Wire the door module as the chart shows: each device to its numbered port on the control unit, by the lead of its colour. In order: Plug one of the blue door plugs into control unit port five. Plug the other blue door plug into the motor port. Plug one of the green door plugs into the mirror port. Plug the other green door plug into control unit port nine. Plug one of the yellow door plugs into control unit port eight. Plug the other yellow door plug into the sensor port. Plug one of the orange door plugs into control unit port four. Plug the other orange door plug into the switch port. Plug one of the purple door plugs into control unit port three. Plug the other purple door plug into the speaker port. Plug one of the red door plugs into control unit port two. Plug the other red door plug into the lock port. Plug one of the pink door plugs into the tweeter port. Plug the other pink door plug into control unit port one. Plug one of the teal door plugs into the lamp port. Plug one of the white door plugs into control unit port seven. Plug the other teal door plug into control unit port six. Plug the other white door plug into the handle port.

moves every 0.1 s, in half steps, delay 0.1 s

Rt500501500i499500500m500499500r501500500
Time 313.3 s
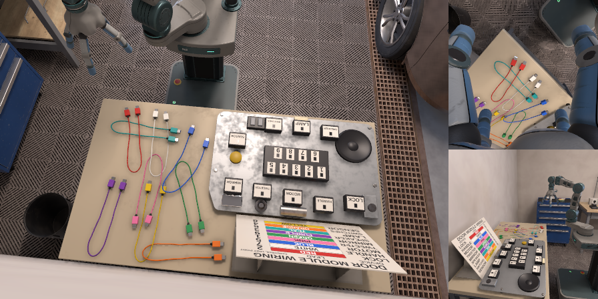C568 R403697419500600500600500490160t500407658i593500658m500593658r407500658e440649478

R500498500t500512500i488500500m500488500r512500500
R500494500
R500494500t500511499i489500499m500489499r511500499
R502496501t500511499i490500499m500490499r510500499
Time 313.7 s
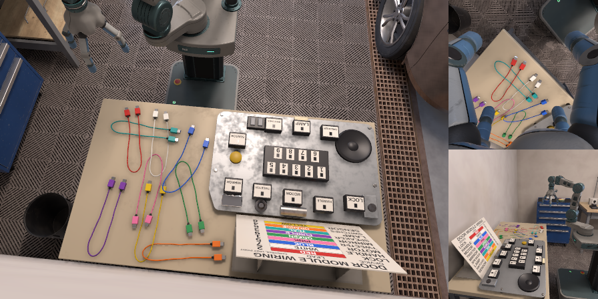C568 R403696419500600500600500490145t500418658i582500658m500582658r418500658e440649478

Rt500512500i489500500m500489500r511500500
Rt500512500i488500500m500488500r512500500
Rt500513500i488500500m500488500r512500500
Rt500512500i488500500m500488500r512500500
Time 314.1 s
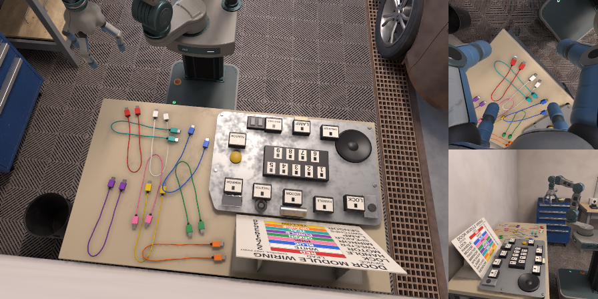C568 R403696419500600500600500490118t500433657i570500658m500570658r430500658e440649478

Rt500512500i488500500m500488500r512500500
R500492500t500512500i488500500m500488500r512500500e498490499
R500476500t500512500i488500500m500488500r512500500e498476499
R500464500t500512500i488500500m500488500r512500500e500464500
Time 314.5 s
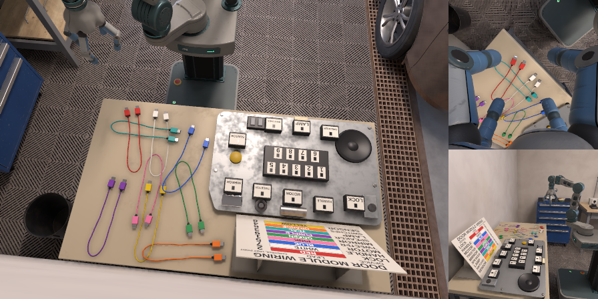C568 R403693419500600500600500490084t500451657i554500658m500554658r446500658e440647478

R500466500t500512500i488500500m500488500r512500500e500464500
R500480500t500512500i488500500m500488500r512500500e500478500
Rt500511500i487500500m500487500r513500500
Rt500505500i488500500m500488500r512500500
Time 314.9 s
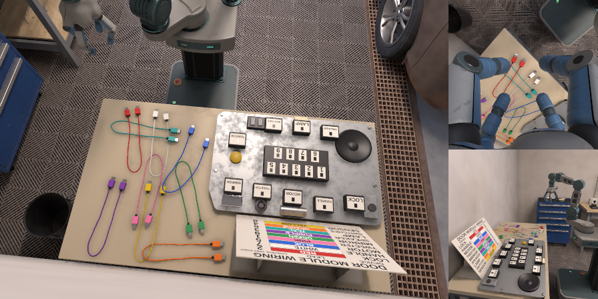C568 R403689419500600500600500490058t500464658i541500658m500541658r459500658e440642478

Rt500504500i494500500m500494500r506500500
Rt500501500i499500500m500499500r501500500
Rt500505499i494500498m500494498r506500498
Rt500501500i498500500m500498500r502500500 B500500501
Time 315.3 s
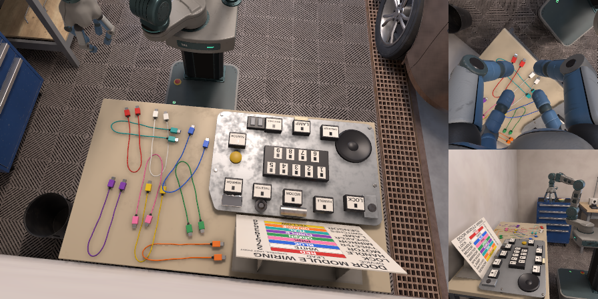C568 R403689419500600500600500490045t500469657i533500658m500533658r467500658e440642478

Rt500503499i494500498m500494498r506500498 B500500506
Rt500498501i500500501m500500501r500500501 B500500515
B500500526
R501500498i502500501m500502501r498500501 B500500536
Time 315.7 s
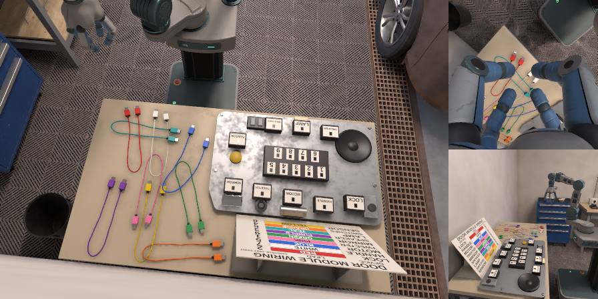C568 R406689417500600500600500493039t500471657i529500657m500529657r471500657e441642478

B500500544
B500500552
B500500559
R503500499 B500500566
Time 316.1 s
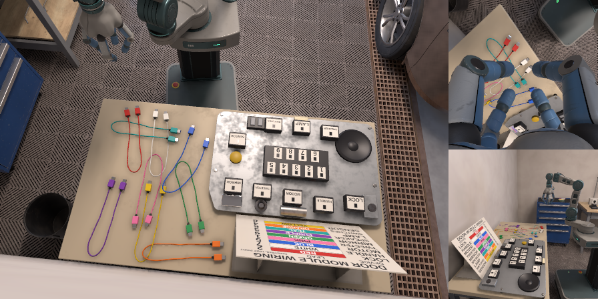C568 R421689409500600500600500507042t500469658i530500658m500530658r470500658e446642474

B500500571
R503500499500498500500 B500500575
B500500578
B500500580
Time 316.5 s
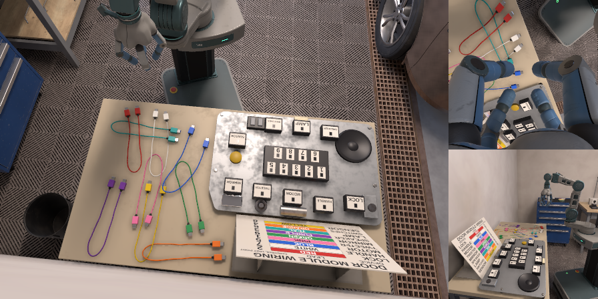C568 R446689401500600500595500530042t500469658i531500658m500530658r470500658e455642470

B500500580
B500500579
B500500577
B500500574
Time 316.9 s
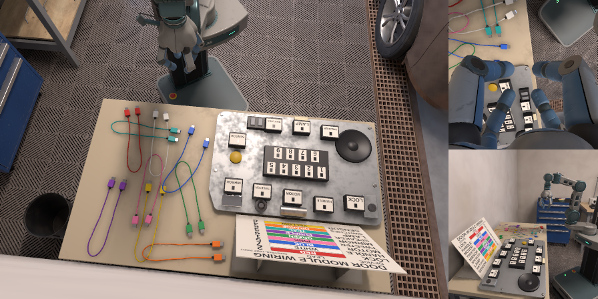C568 R474689398500600500586500552042t500469658i531500658m500530658r469500658e467642468

B500500569
B500500562
R498498499 B500500555
B500500548
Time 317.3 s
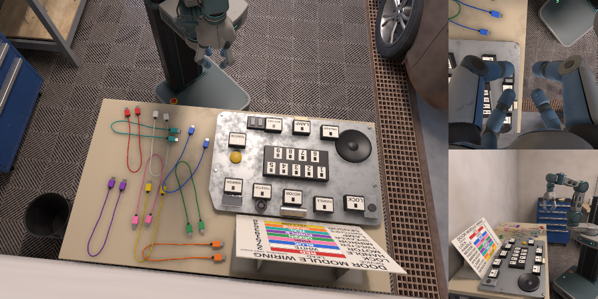C568 R498689402500600500573500568042t500469658i531500658m500530658r469500658e477642469

R497500501 B500500539
B500500529
R498500499 B500500520
B500500510
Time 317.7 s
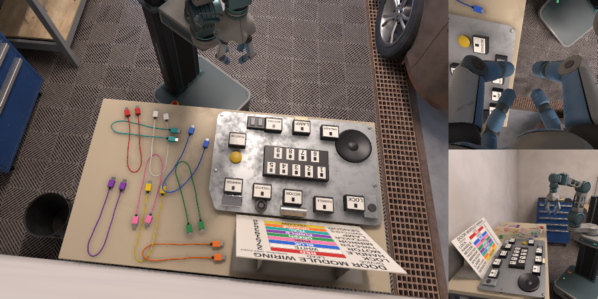C568 R510689405500600500565500576042t500469658i531500658m500530658r469500658e483642470

R498500499500502500500 B504500502
B514500499
B527500499
B540500499
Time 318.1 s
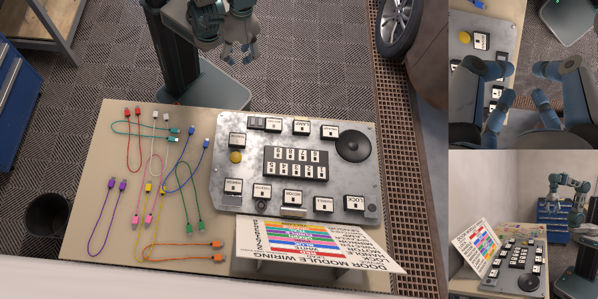C568 R513689403500600499565500576042t500469658i531500658m500530658r470500658e486642468

B550500499
B557500500
B560500500
B560500500
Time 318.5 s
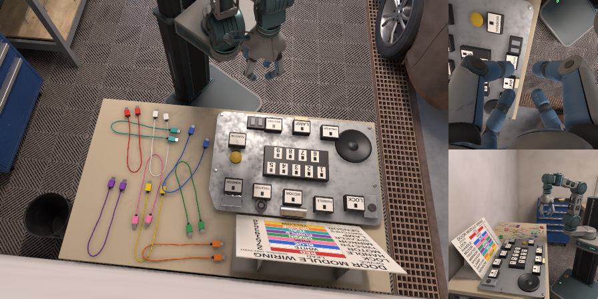C568 R534689386500600500565500576042t500469658i531500658m500530658r470500658e506642451

B557500499
B550500499
B540500499
B528500500
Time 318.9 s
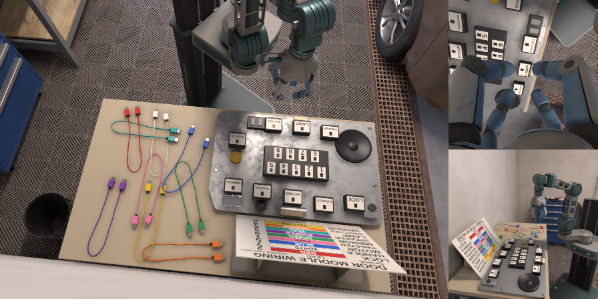C568 R549689373500600500565500576042t500469658i531500658m500530658r469500658e520642439

B515500500
B505500498
B502500490
B503500480
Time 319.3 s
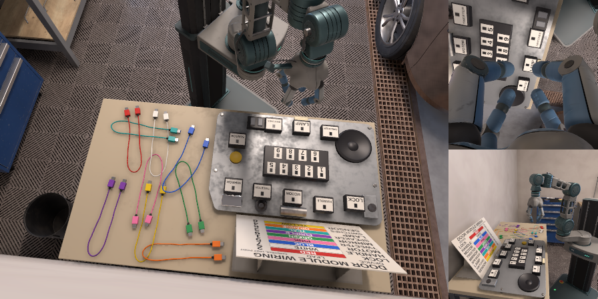C568 R552689369500600500566500575042t500469658i531500658m500530658r469500658e526642433

B505500469
R498500499 B507500461
B509500452
B510499444
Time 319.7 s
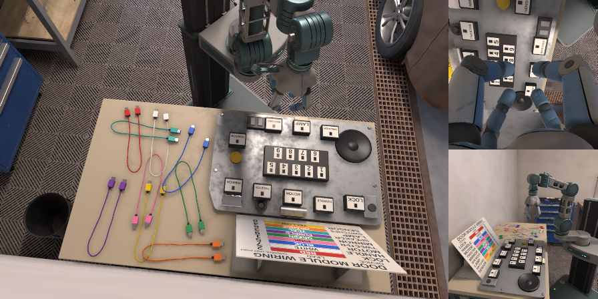C568 R541689363500600500574500567042t500469658i531500658m500531658r469500658e522642430

B511499437
R498500499 B512499433
B514499428
B515499424
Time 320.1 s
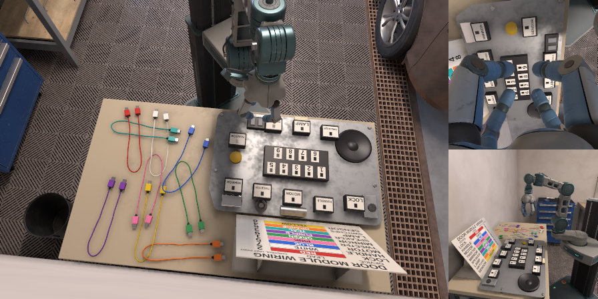C568 R523689356500600500585500553042t500469658i531500658m500531658r469500658e518642426

B515499421
R499500502 B514499420
B515499420
B515499422
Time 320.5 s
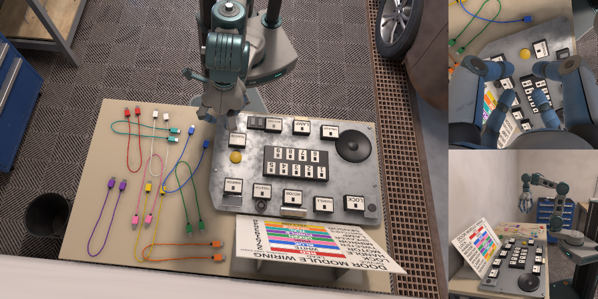C568 R498689352500600500595500531042t500469658i531500658m500530658r469500658e509642422

B514499424
B513499428
B513499433
B512499439
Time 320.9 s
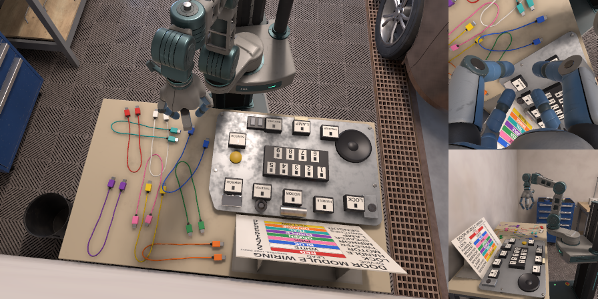C568 R473689354500600500600500509042t500469658i531500658m500530658r469500658e500642419

R501500498 B510499446
B508499454
B507499463
B506499472
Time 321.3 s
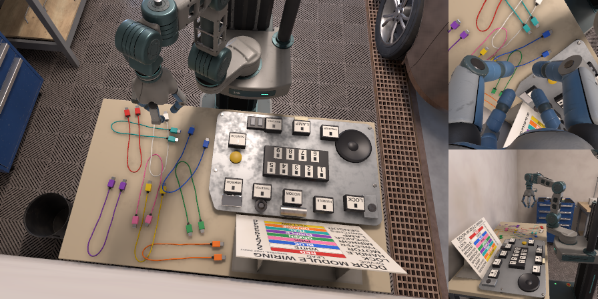C568 R457689359500600500600500493042t500469658i531500658m500530658r469500658e493642419

R501500498 B504499482
R503500499 B501499492
hold
hold
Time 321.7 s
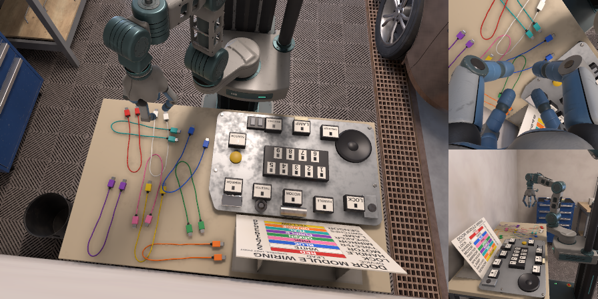C568 R452689360500600500599500488042t500469658i531500658m500530658r469500658e491642419

hold
R503492502496502502500 B500500500
R509490508496508502500
R515512513501532498500
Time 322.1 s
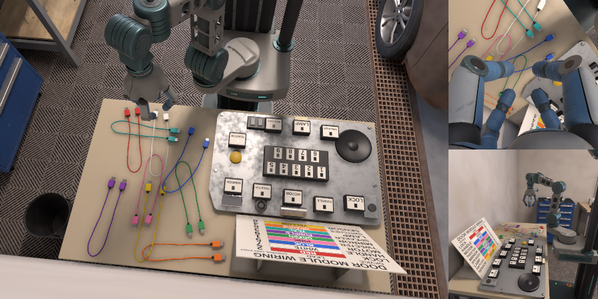C568 R453688361499600498599501487042t500469658i531500658m500530658r469500658e491642420

R519540515509556494500
R515546513511570495500
R514538512509574497500
R512530511508576498500
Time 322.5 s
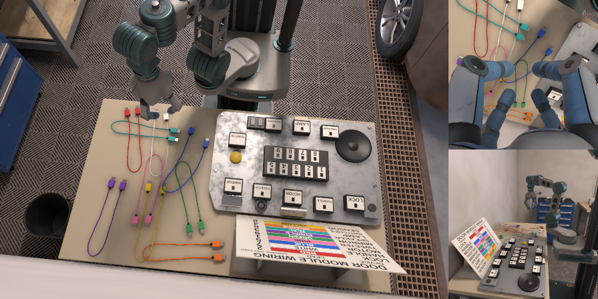C568 R457696364503600504582500443042t500469658i531500658m500530658r469500658e495642420

R510530510507576500500
R509530508508576503500e495500511
R510530510509576504500e483500517
R508530510509576504500e483500515
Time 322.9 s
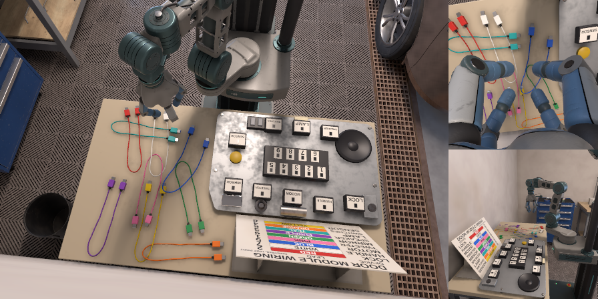C568 R459702366505600507539505408042t500469658i531500658m500531658r469500658e494642422

R508528510509574504500
R510528507508574506500
R512530508510576507500
R510530510512576508500
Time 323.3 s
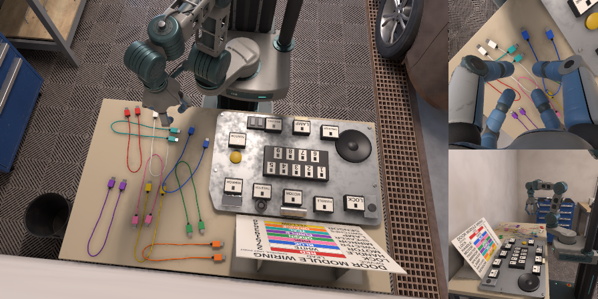C568 R461708368506599510491511401042t500469658i531500658m500531658r469500658e495642422

R509532508512574508500
R512532508510572510500
R512532508512574511500
R509532508514574512500
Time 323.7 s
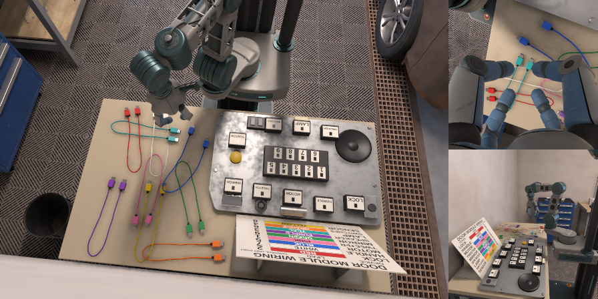C568 R463715370507599515440516421042t500469658i531500658m500531658r469500658e501642417

R509532508514572512500
R510532507515572513500
R510532507516572516500
R510532507517572517500
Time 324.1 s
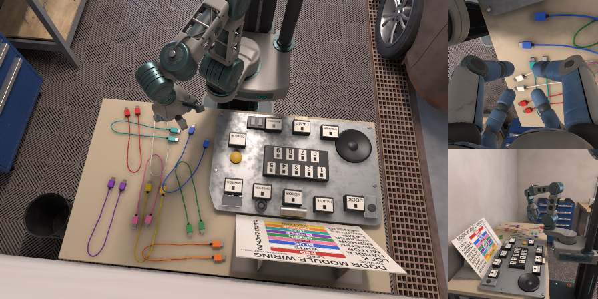C568 R465721372508597522407516466042t500469658i531500658m500531658r469500658e504642411

R510534507517572517500
R510534507519572518500
R508534506520570521500
R508534506521568522500
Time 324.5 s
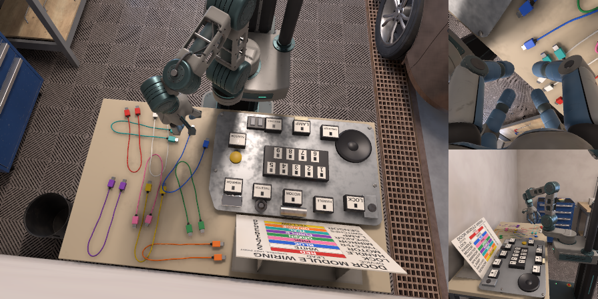C568 R467729373510595530402504519042t500469658i531500658m500531658r469500658e506642403

R508534506521568522500
R508534506525568524500
R508538506528566527500
R508548506533560526500
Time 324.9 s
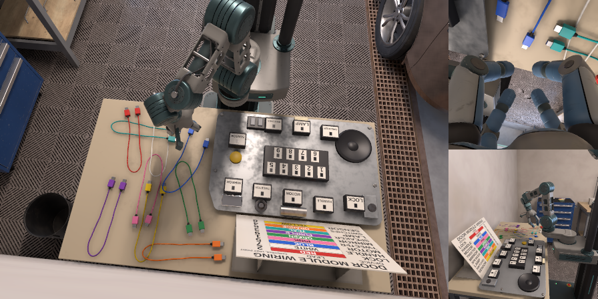C568 R469737375513590543429478567042t500469658i531500658m500531658r469500658e504643389

R507556505537550521500
R505550503532532510500
R504538501522514500500
R502520501509502497500
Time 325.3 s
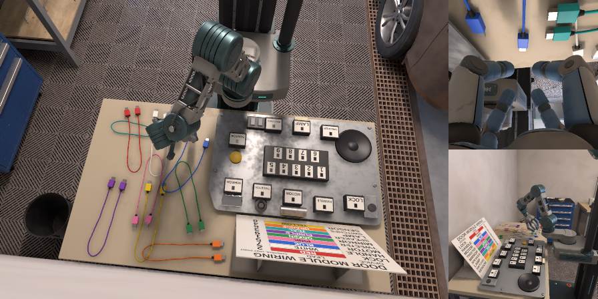C568 R470747376519579558450457575042t500469658i531500658m500531658r469500658e496650374

hold
hold
hold
R502512501500502500500
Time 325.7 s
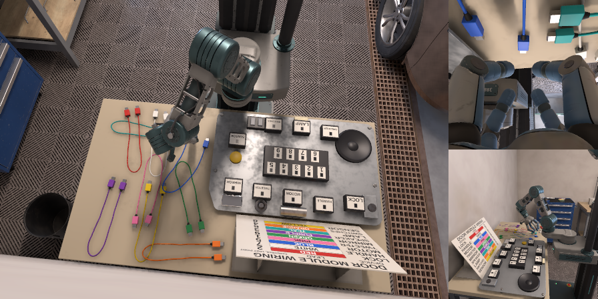C568 R470748376519578559449457574042t500469658i531500658m500531658r469500658e495650373

R504524505501502503500
R503534507501502503500
R503536507501502503500
R502534504
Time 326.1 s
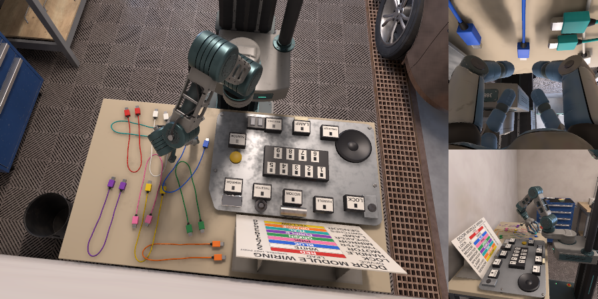C568 R471754378519578560451455575042t500469658i531500658m500531658r469500658e494652371

R502530501499500502500
R500524500
R498520499
R498514499
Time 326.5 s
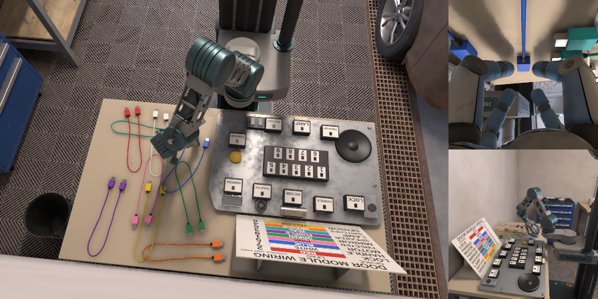C568 R471759378518578559451455575042t500469658i531500658m500531658r469500658e493654369

R500510500t500507500i494500500m500494500r506500500
R501506498t500513500i488500500m500488500r512500500
R499504497t500513500i487500500m500487500r513500500
R498504496t500504498i494500498m500495498r505500498
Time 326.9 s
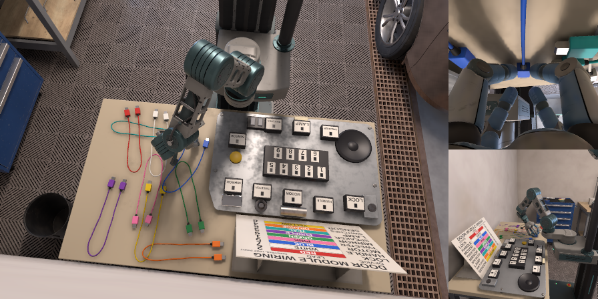C568 R471761377518579559451455575027t500477659i525500658m500523658r477500658e492655368

R497504498t500510493i484500490m500488492r512500492
R498504499t500516489i474500483m500480486r520500486
Rt500517490i473500484m500481487r519500487
Rt500517491m500487492r513500492
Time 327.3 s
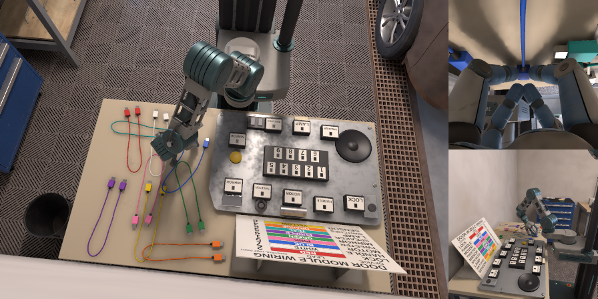C568 R471762377518579559451455575012t500479656i523500657m500510651r490500651e492656368

R500500500i473500485
Rm500489493r511500493
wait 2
R500484500495500504500
R502466501490500508500
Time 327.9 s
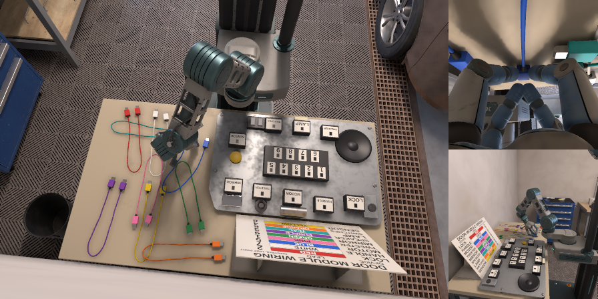C568 R471761377518579558452455575011t500479656i523500657m500509650r491500650e493654369

R502444501482500512500
R501426503474500516500
R502416501469498520500
R503414502464498524500
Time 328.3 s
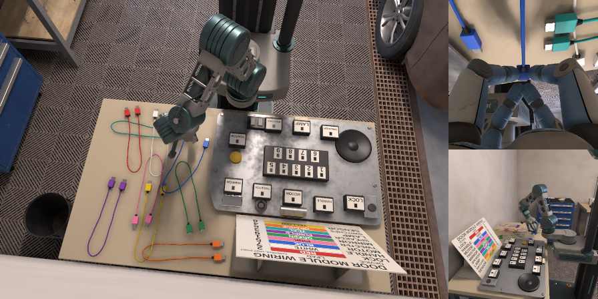C568 R470749377509588546455463581011t500479656i523500657m500509650r491500650e502647380

R502418501460496526500
R500422500460496526500
R499422497460496526500e600516608
R499420497460498526500
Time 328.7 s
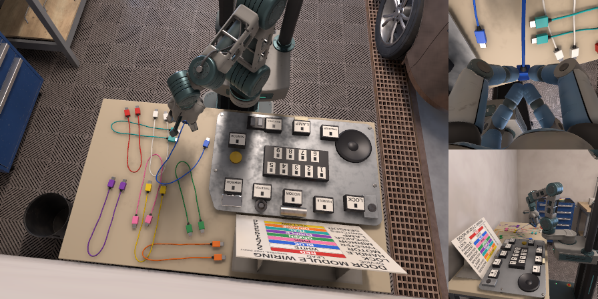C568 R470732376490598518459479589011t500479656i523500657m500509650r491500650e524642404

R499416497463496528500
R499414494466492532500
R500414493469488534500
R497412493472486537500t500516492i473500484
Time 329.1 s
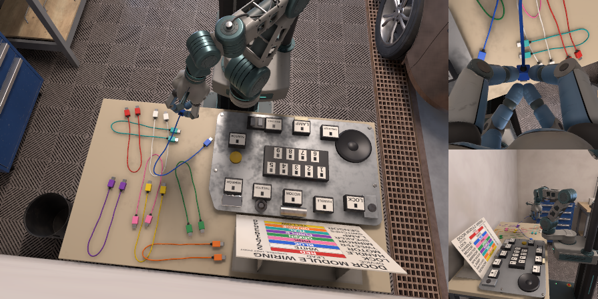C568 R470714374468594491457495590011t500479656i523500657m500509650r491500650e545650422

R497410493477484537500
R497410491480482540500
R496410488482480541500
R494410484483480542500
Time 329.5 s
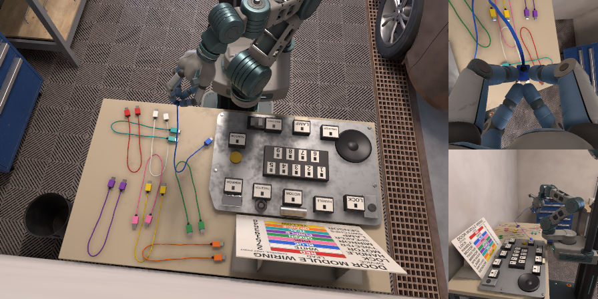C568 R469695372446579470447496585011t500479656i523500657m500509650r491500650e557662433

R489408473491478535500
R485408463500478524500
R478410448506476516500
R472416435509474511500
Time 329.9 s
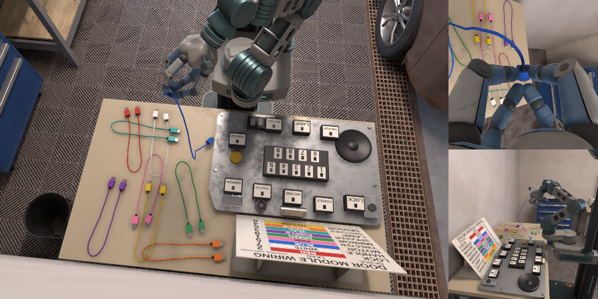C568 R466675365436564458436486576011t500479656i523500657m500509650r491500650e558665435

R468430427509474508500
R466446423511474505500
R465462420511474502500
R466472418511474502500
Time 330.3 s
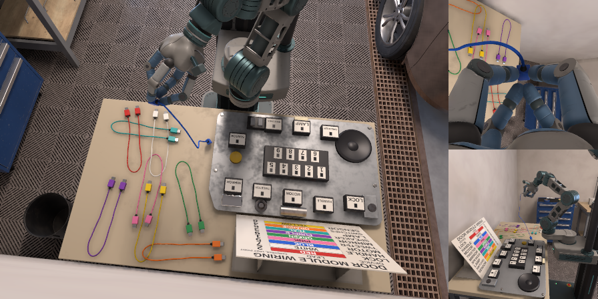C568 R460661350441565451424477561011t500479656i523500657m500509650r491500650e546653427

R466482418511476502500
R473490423511476502500i472501483
R501496442507476505500
R533502467505474506500
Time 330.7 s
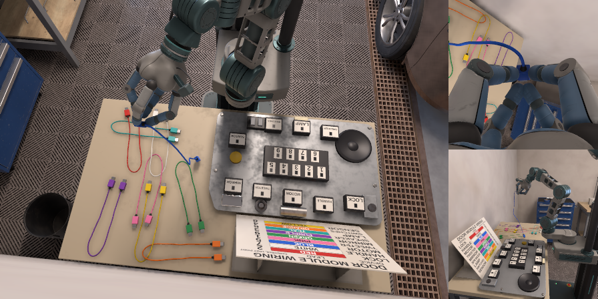C568 R454657333450569447414471543011t500479656i523500657m500509650r491500650e529645416

R566506489504472508500
R581514502505472506500
R586524509504472505500e530522548
R589532508507470505500e527524548
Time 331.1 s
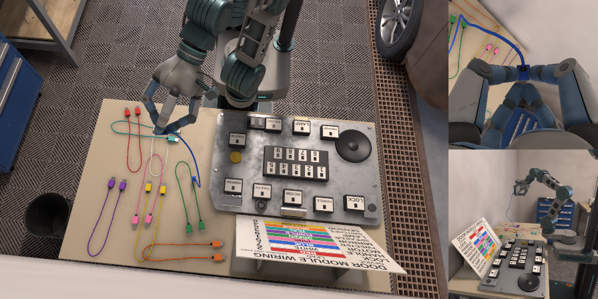C568 R467659331457568441410466526011t500479656i523500657m500509650r491500650e532647421

R589544508509466504500e518526549
R592554508509464504500
R594566509511462502500
R598576507513458502500
